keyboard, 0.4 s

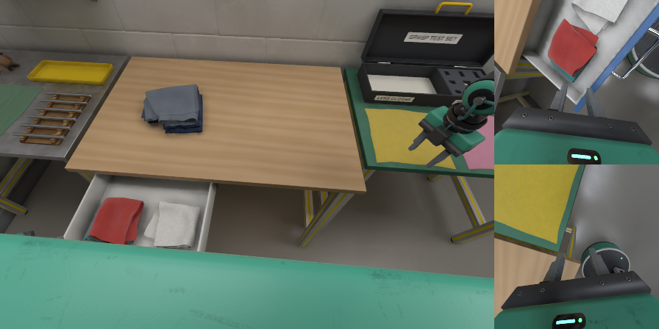R 467 506 358, -1 100 1, 42 1 -91, 50. L -465 596 136, 4 89 46, 31 43 -85, 37. Base. Head 5 57. Camera 1438, 0 84 54, 100 0 0

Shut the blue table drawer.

L> f1 s2 e1
